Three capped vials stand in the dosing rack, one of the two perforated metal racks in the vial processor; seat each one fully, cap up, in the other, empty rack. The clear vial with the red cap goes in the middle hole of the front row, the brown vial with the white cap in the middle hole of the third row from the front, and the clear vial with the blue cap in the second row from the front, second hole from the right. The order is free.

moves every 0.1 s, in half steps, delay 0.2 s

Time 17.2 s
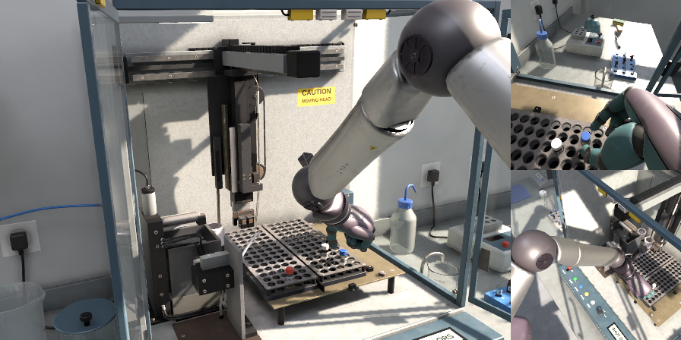C516 R542604470487586549597500525011t515528625i516565626m506543574r490540565l479539559e549504372

R506504507e493510506
R507512515
R508522519
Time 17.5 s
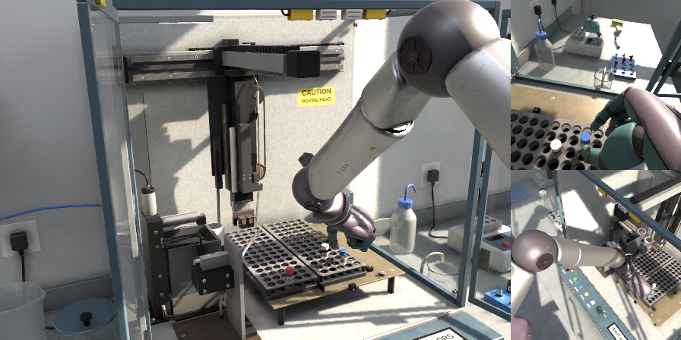C516 R543604470487586549597500525011t515528625i516565626m506543574r490540565l479539559e549504373

R507526515
R506528507500498500500
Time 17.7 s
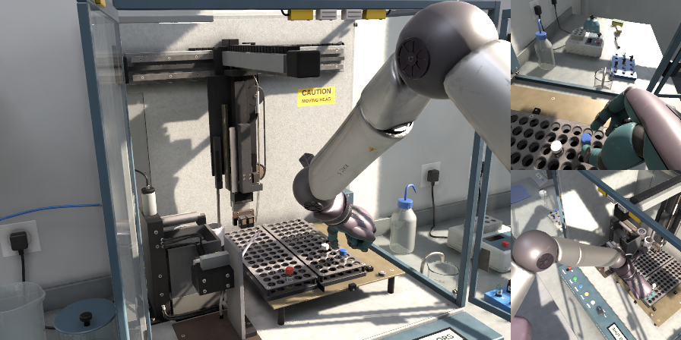C516 R543606471487586549597500525011t515528625i516565626m506543574r490540565l479539559e548506374

R504524501
R502518498
